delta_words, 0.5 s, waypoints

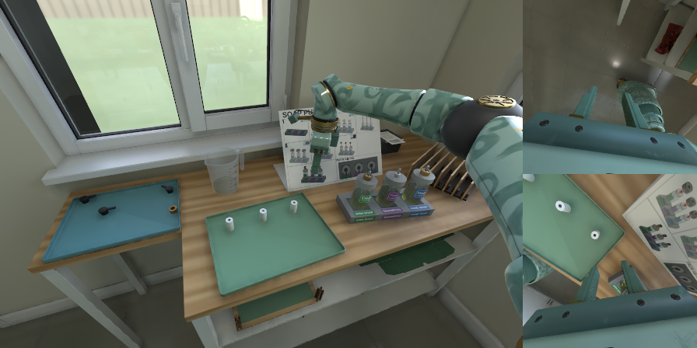R 164 372 534, 0 100 0, 28 0 96, 40. L -496 326 34, -1 100 0, 91 1 40, 46. Base. Head -24 37. Camera 553, 0 60 80, 100 0 0

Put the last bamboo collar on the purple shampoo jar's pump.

R left 1 tipaway 0 L left 1 down 1 tipaway 0 B544572628 E500500
